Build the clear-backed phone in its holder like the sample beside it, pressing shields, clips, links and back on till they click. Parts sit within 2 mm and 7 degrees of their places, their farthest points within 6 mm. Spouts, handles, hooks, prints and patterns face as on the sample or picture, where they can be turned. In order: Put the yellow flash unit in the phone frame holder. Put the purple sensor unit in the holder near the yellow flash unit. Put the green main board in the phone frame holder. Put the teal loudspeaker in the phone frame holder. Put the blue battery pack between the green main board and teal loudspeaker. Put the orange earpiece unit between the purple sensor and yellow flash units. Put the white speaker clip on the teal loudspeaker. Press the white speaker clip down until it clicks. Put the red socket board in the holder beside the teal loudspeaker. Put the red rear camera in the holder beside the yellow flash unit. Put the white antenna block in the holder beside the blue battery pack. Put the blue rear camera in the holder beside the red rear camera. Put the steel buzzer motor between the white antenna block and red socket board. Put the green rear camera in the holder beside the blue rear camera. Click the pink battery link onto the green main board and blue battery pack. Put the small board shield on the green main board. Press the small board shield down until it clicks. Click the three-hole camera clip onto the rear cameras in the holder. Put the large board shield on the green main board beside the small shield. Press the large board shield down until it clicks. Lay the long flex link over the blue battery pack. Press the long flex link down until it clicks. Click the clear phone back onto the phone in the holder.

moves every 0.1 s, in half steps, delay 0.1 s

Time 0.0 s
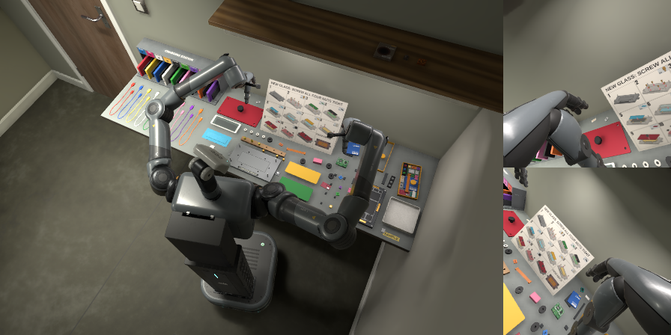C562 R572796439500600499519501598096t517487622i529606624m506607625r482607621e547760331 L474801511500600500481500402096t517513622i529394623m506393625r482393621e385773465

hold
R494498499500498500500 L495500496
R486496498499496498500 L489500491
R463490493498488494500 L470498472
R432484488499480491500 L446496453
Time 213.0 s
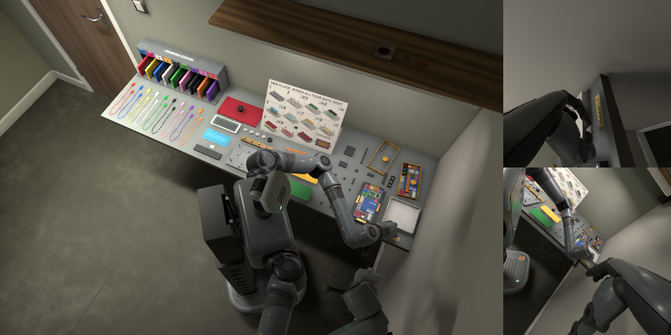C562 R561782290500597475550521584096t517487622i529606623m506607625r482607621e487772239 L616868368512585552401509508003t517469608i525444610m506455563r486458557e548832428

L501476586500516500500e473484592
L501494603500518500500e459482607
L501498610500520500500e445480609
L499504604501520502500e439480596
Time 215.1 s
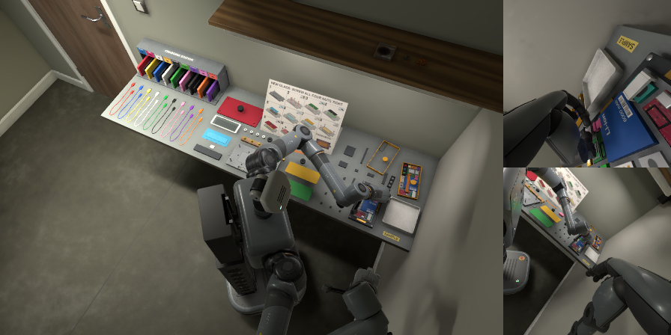C562 R561782290500597475550521584096t517487622i529606623m506607625r482607621e487772239 L617868406521585549404510524003t517469608i525444610m506455563r486458557e529827462

L500504500
hold
hold
Lt501496498i500504497
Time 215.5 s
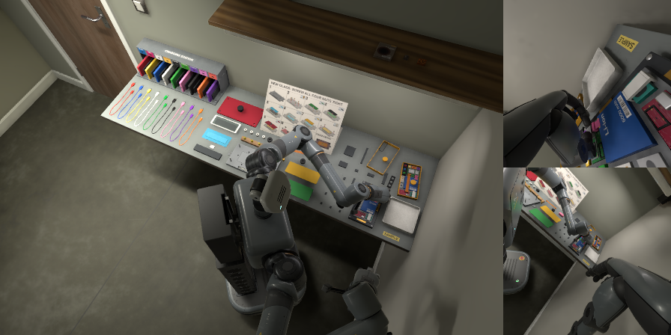C562 R560782290500597475550521584096t517487622i529606623m506607625r482607621e487772239 L617869406521585549404511524003t517469608i525444610m506455563r486458557e529827462

Lt501500500i500501500
Lt500501500i500499500
Lt500502500i500498500
Lt499503500i500497500
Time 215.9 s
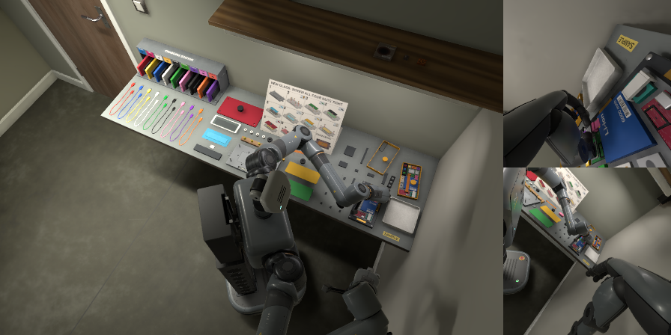C562 R560782290500597475550521584096t517487622i529606623m506607625r482607621e487772239 L617869406521585549404510524003t518469608i525444610m506455563r486458557e529827462

Lt500504500i501496500
Lt500501500i501495500m500501505r500501504
Lt500498500m500502507r500501505
Li500498499m500502507r500500506
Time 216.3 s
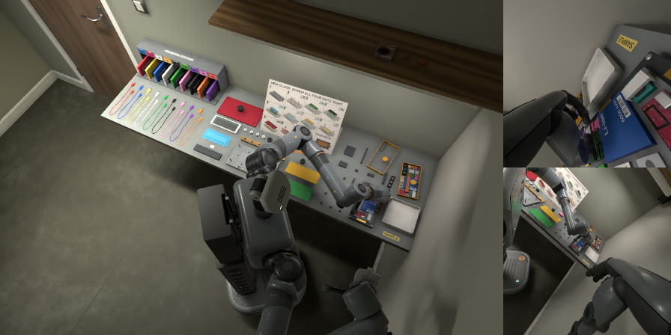C562 R561782290500597475550521584096t517487622i529606623m506607625r482607621e487772239 L617869406521585549404510524008t517472608i525439610m506456566r487458559e529827462

Li500500499m500500506r500501506
Lm500499505
Lr500501503
hold
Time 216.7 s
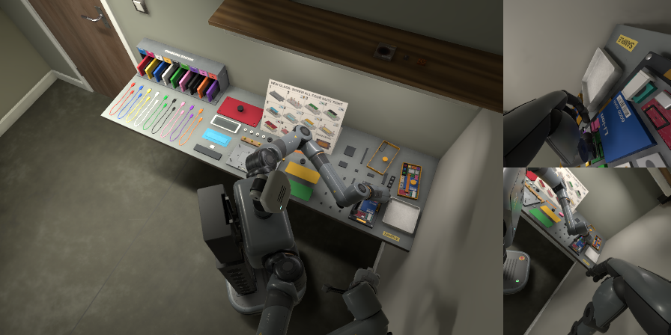C562 R561782290500597475550521584096t517487622i529606623m506607625r482607621e487772239 L617869406521585549404510524006t517470608i525438609m506456574r487460565e529827462

L500494500t500499500r500500501
L500486500496500501500
L503482500490502503500
L506486501482502503500
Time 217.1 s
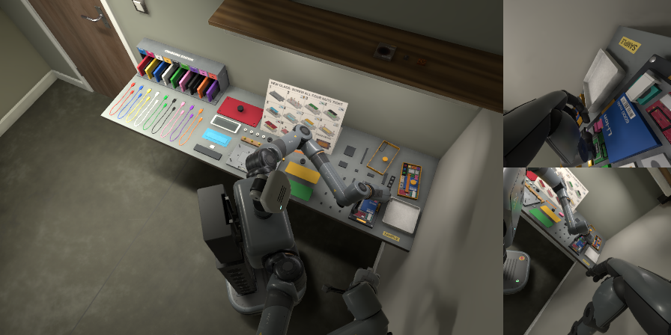C562 R561782290500597475550521584096t517487622i529606623m506607625r482607621e487772239 L617867406521586547404510524006t517469608i525438609m506456575r487460567e529827462

L507490503474504504500
L507496503467504506500
L508498504466504507500
L510498503464504509500e480492520
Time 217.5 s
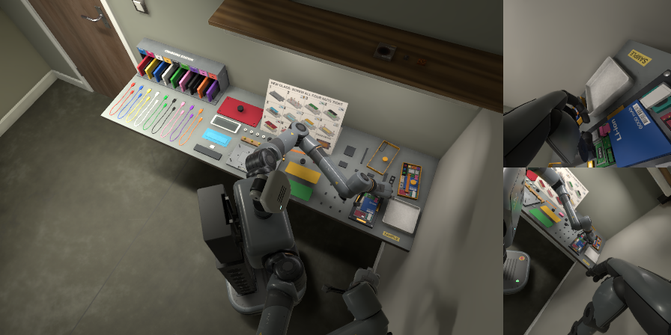C562 R560782290500597475550521584096t517487622i529606623m506607625r482607621e487772239 L618866406519594528404512525006t517469608i525438609m506456575r487460567e525826466

L510498503466504507500e481490519
L508498501467504506500
L506502501474504504500
L504506502482502503500
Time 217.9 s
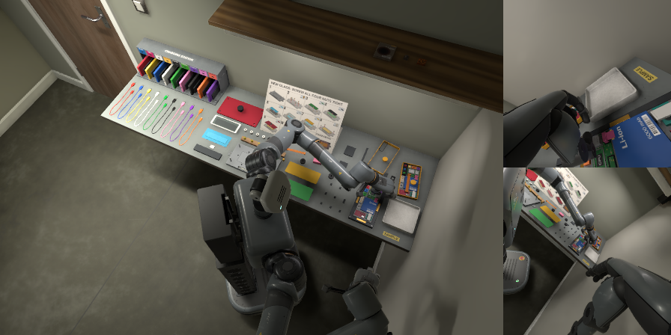C562 R561782290500597475550521584096t517487622i529606623m506607625r482607621e487772239 L620866405514599503404513524006t517469608i525438609m506456575r487460567e522825469

L503508500490500500500
L500510500496500501500
L500510500
L500510500
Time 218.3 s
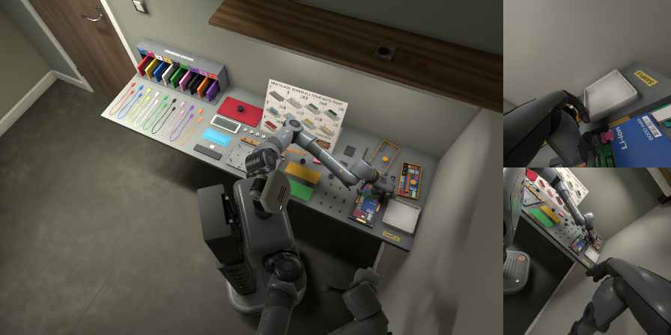C562 R561782290500597475550521584096t517487622i529606623m506607625r482607621e487772239 L621867405513599497404513524006t517469608i525438609m506456575r487460567e520825470

L500514500
L500518500
L498522501
L498528501
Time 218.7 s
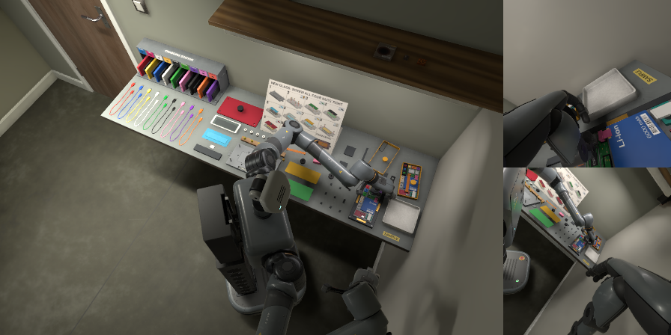C562 R560782290501597475550521584096t517487622i529606623m506607625r482607621e487772239 L621869405513599497404514524005t517468607i525438609m506456575r487460567e520826469

L501532502
L503532500t500502502
L503524500t500503503
L504512499t501504504
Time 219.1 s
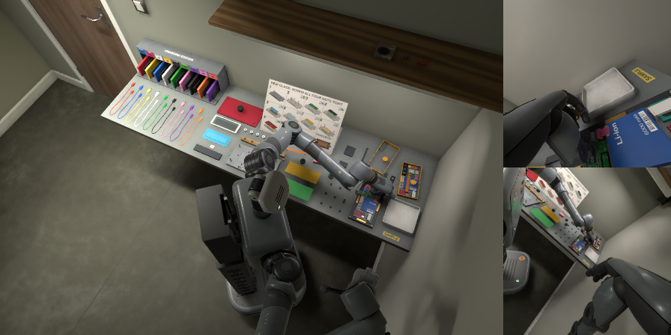C562 R559782290501597475550521584096t517487622i529606623m506607625r482607621e487772239 L620870405514599497404514524003t517467604i525438609m506456575r487460567e519827469

R507500500 L504500499t501504505
L503488500t501504506
L500482500
R498500501 L498482501t500502503
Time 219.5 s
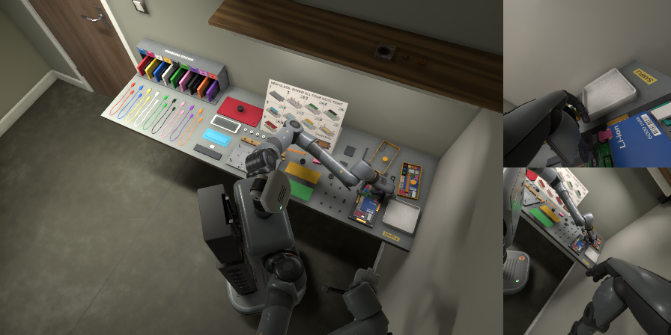C562 R561782290500597475550521584096t517487622i529606623m506607625r482607621e487772239 L621868405512599497404513524007t518471609i525438609m506456575r487460567e520826469

R498500501 L498488501t500499499
Lt499498498
hold
hold
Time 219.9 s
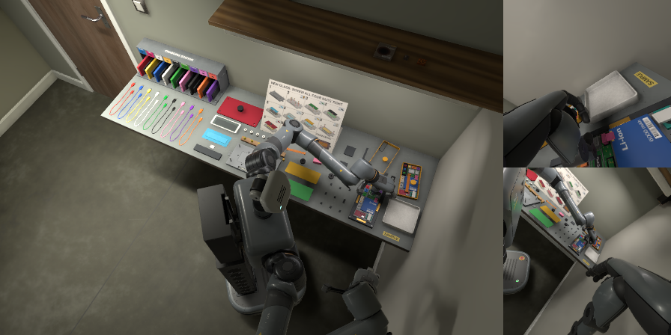C562 R560782290500597475550521584096t517487622i529606623m506607625r482607621e487772239 L621866405513599497404513524007t517470609i525438609m506456575r487460567e520825470

Lt500499499
L501494502500498500500t500506499i500494500
L502484503500494500500t500511500i501488500
L507478507503484500500t500514502i501484502
L512482513504468502500t500516508i501483509
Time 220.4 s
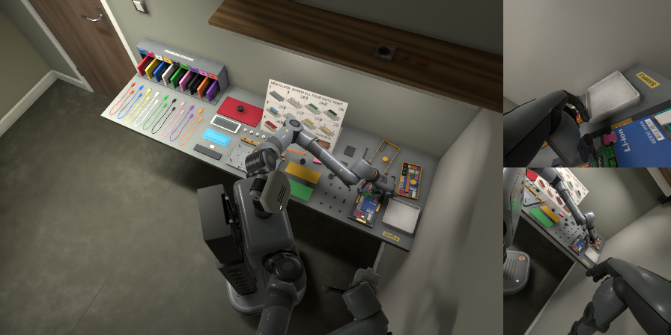C562 R560782290500597475550521584096t517487622i529606623m506607625r482607621e487772239 L621865406513599497403513522014t517475608i526432609m506456575r487460567e520825470

L517490520507454503500t500514511i501488511e531504478
L522496524509444506500t500510509
L524500527509440506500i500496504
L526502528507438507500
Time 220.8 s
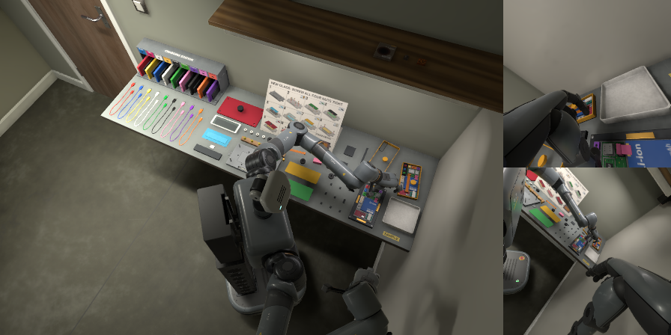C562 R560782290501597475550521584096t517487622i529606623m506607625r482607621e487772239 L624862410510599505401510492041t517492618i527415620m506456575r487460567e526826465

L527500530509436509500t500501501
L527500530509436509500
L526500528507436510500
L525500531505438511500t500501500e551486438
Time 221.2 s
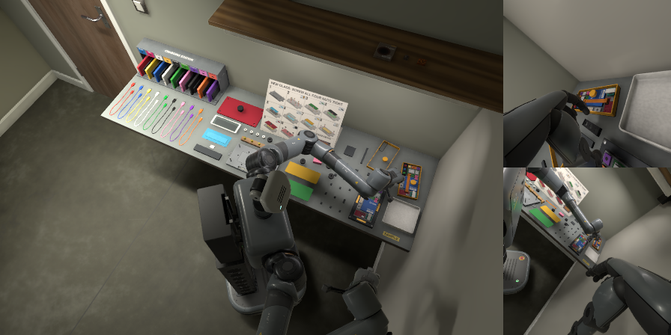C562 R560782290501597475550521584096t517487622i529606623m506607625r482607621e487772239 L629862417500599513415507448044t517494620i527412622m506456575r487460567e537828454

L525500531504440509500e549480438
L524502530501444509500e546478437
L518510521500454507500
L511522515502470506500
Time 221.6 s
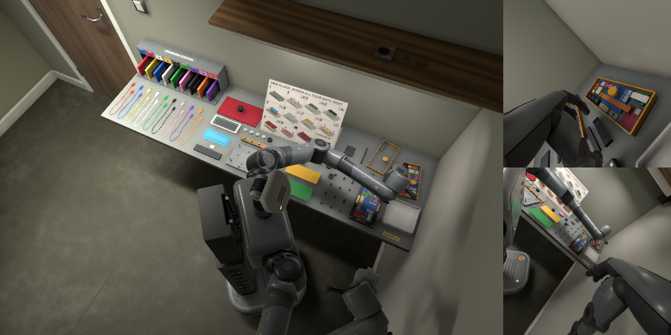C562 R561782290500597475550521584096t517487622i529606623m506607625r482607621e487772239 L634863423486598512446502416044t517495620i527412622m506456575r487460567e547824440

L506526508502484503500
L502522503
L501514502
hold
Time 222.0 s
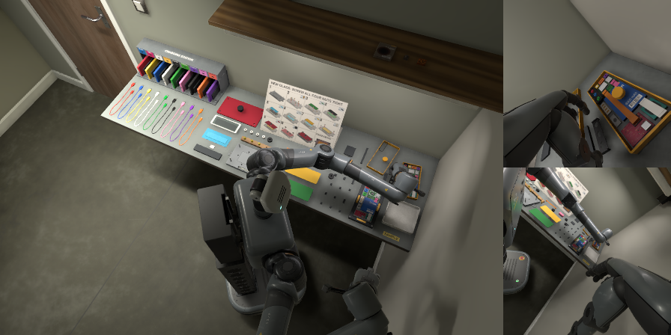C562 R561782290500597475550521584096t517487622i529606623m506607625r482607621e487772239 L636867425481598511459502409045t517495620i527412622m506456575r487460567e551823434

L500502500
hold
hold
L500508500
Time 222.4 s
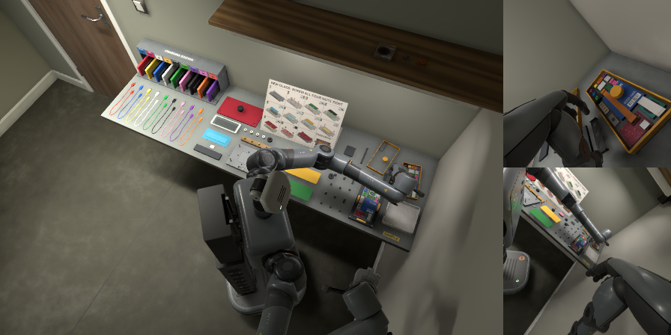C562 R561782290500597475550521584096t517487622i529606623m506607625r482607621e487772239 L636868425481598511459502409045t517495620i527412622m506456575r487460567e550824434

L499516498
L499520498
L498520501
L498516501
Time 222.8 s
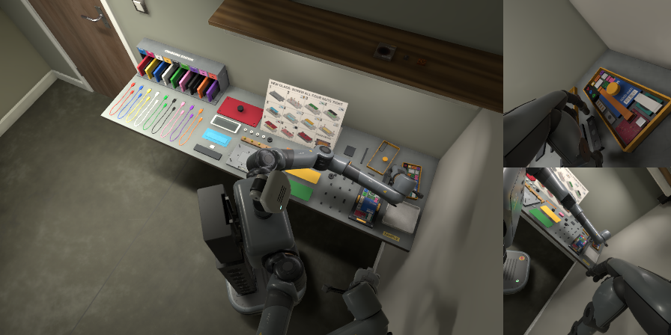C562 R561782290500597475550521584096t517487622i529606623m506607625r482607621e487772239 L636871425481598511459502409045t517495620i527412622m506456575r487460567e550825433

L500512500
hold
L500506500
hold
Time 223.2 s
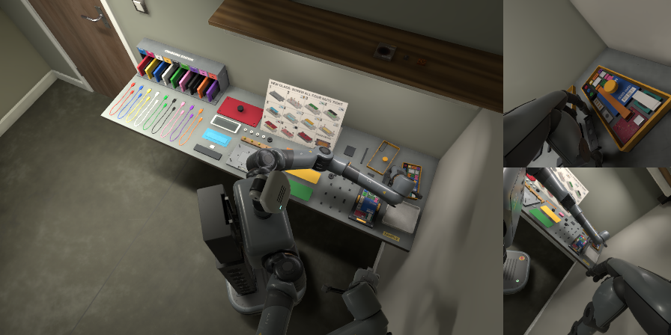C562 R560782290501597475550521584096t517487622i529606623m506607625r482607621e487772239 L636873425482598511459502409045t516495620i527412622m506456575r487460567e550826433

Lt501500500
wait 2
Lt501495494i500505493
Lt501495493
Lt501495493i500505493
Lt500499502i500502502
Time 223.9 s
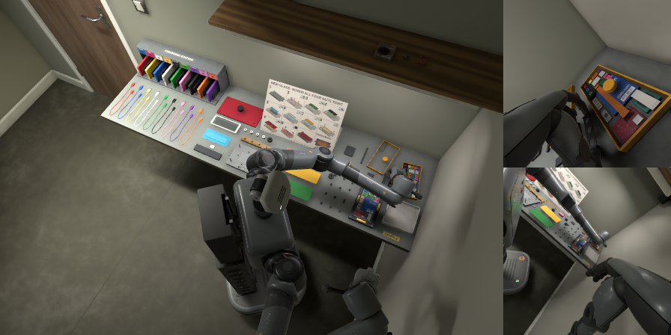C562 R561782290500597475550521584096t517487622i529606623m506607625r482607621e487772239 L636874425481598510459502409039t517491614i527416615m506456575r487460567e550826433

Lt500497504i500505503m500500498r500500498
Lt500495504i500507503m500500497r500500497
Lt500493500i499507499
Lm500500497r500500497
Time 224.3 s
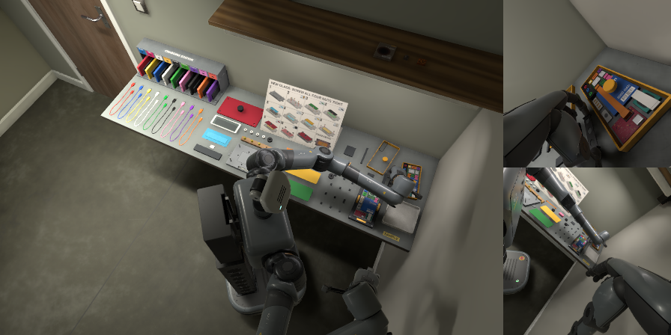C562 R560782290500597475550521584096t517487622i529606623m506607625r482607621e487772239 L636874425481598511459502409039t517491617i527417618m506456572r487460564e550826432

Lm500500497r500500497
Lt501493499m500500497
Lm500500497r500500497
L500492500
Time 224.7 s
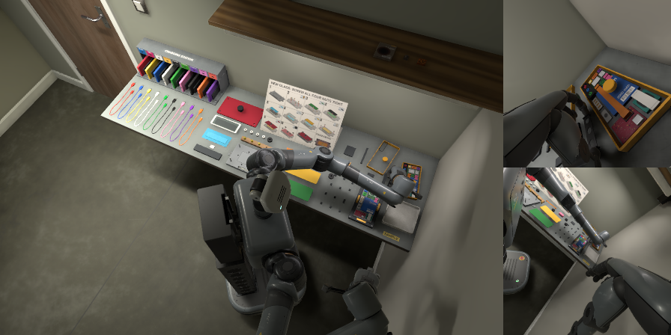C562 R560782290500597475550521584096t517487622i529606623m506607625r482607621e487772239 L636874425481598511459502409038t516491617i527417617m506456569r487460561e550826432

L500478500m500500497r500499497
L498456497500502500500
L490432490500506500500m500500497r500499498
L478432479500514500500e493488532
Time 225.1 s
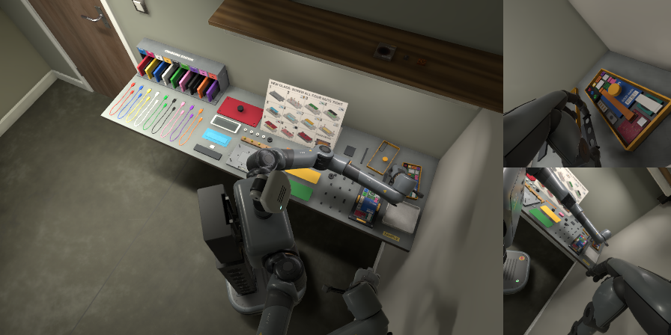C562 R561782290500597475550521584096t517487622i529606623m506607625r482607621e487772239 L635867425481598511458502409038t516491616i527417617m506456566r487459558e550825434

L461458464500524500500e484504536
L450482452500530500500m500499499r500499499e476518535
L444494444498534501500e473522532
L443500442500536503500
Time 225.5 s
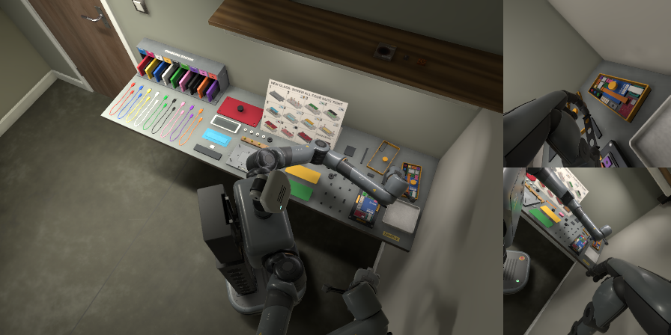C562 R560782290500597475550521584096t517487622i529606623m506607625r482607621e487772239 L627859416485598514442503419039t516491616i527417617m506455564r487458557e547825441

L441502442501536502500
L441502442500538500500
L441502442498538501500
L444510444498534501500
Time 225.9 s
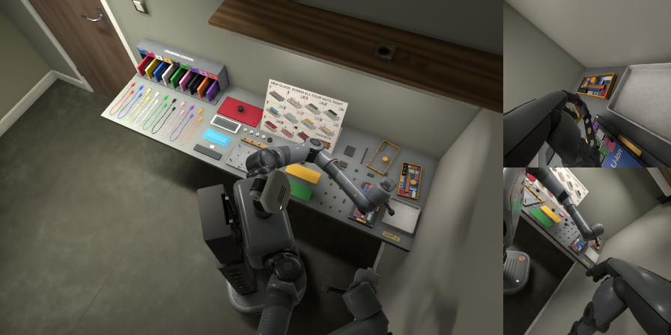C562 R561782290500597475550521584096t517487622i529606623m506607625r482607621e487772239 L614859404489598518421503438039t516491616i527417617m506455564r486457556e541830446

L452524451500530500500e484512512
L464530464501522502500
L479524481500512503500
L490514490498506501500
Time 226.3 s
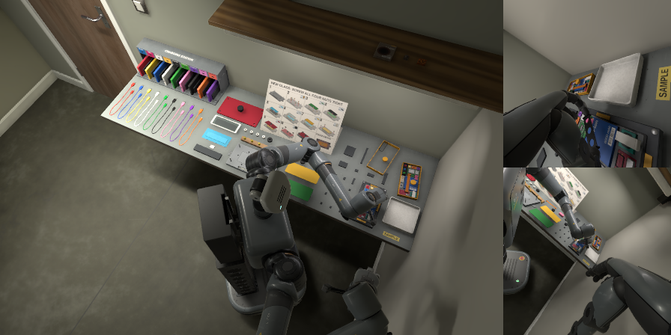C562 R560782290500597475550521584096t517487622i529606623m506607625r482607621e487772239 L605864395493598520411503455039t516491616i527417617m506455564r486457556e537833449

hold
L500502500
hold
hold
L499502498500504500500
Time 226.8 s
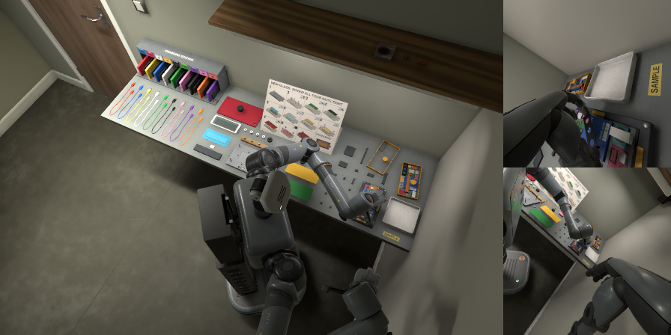C562 R561782290500597475550521584096t517487622i529606623m506607625r482607621e487772239 L605865394493598520410502456039t516491616i527417617m506455564r486457556e536834449

L498504497503508500500
L495506496503510500500
L496506495503510500500
L498508497
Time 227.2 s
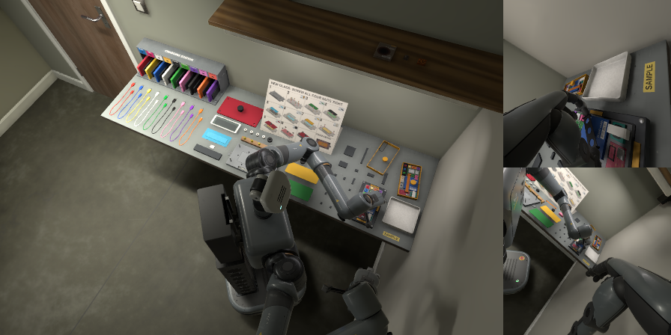C562 R561782290500597475550521584096t517487622i529606623m506607625r482607621e487772239 L604866393494597522408502461039t516491616i527417617m506455564r486457556e536834450

L499506498
hold
L500502500
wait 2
Lt501497500i500503500
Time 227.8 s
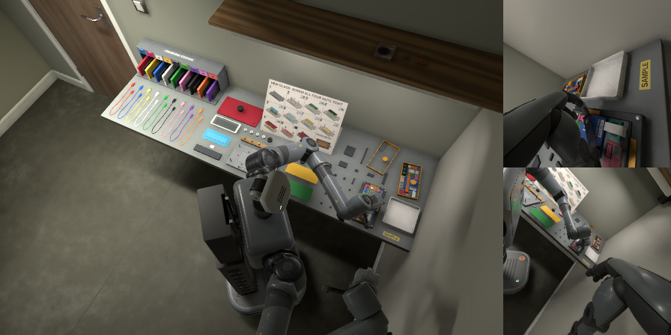C562 R560782290500597475550521584096t517487622i529606623m506607625r482607621e487772239 L604867393494597522407502463039t516491616i527417617m506455564r486457556e536834450

L500500500t501500500i500501500
L500498500t500501502i500499502
L500494500i500498503
L501490502t499502504i500498504
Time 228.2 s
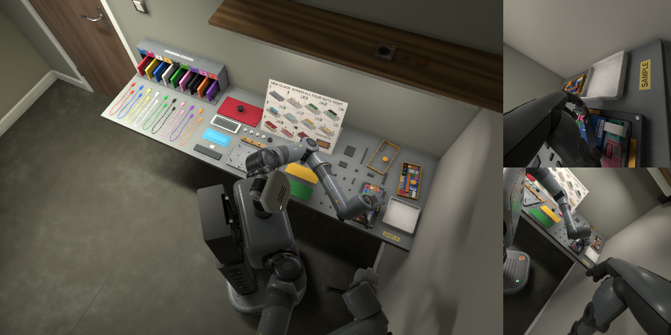C562 R561782290500597475550521584096t517487622i529606623m506607625r482607621e487772239 L604867393494597522407502463041t516493617i527416618m506455564r486457556e536834450

L500488503t500501503
L498484501m500501503r500501502
L500484500t501500500i500499500m500500506r500501505
L500490500t501501500i500499500m500500506r500501505
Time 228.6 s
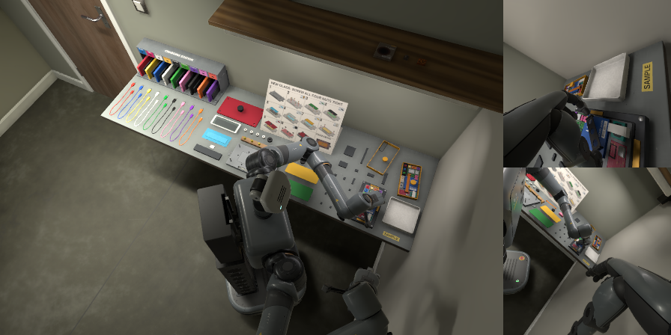C562 R561782290500597475550521584096t517487622i529606623m506607625r482607621e487772239 L604864393494597522407503463043t516494621i527414622m506455564r486458557e536833450

L500496500m500500506r500501506
Lm500501505r500501505
Lm500501504r500501504
L500498500t500498497i500503496m500501503r500500503
